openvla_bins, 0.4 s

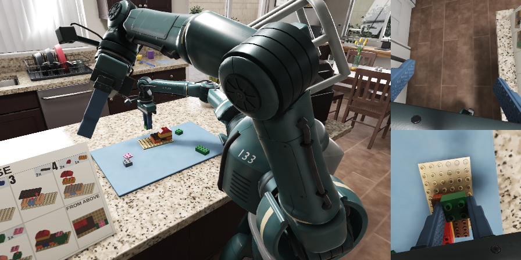R -235 -24 1228, -1 90 44, -58 -36 73, 30. L -188 -2 428, -32 94 -13, -40 -1 92, 110. Base. Camera 646, 1 -89 -46

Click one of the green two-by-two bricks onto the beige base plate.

110 161 145 128 142 135 0 128 128 128 128 128 128 255 128 128 128
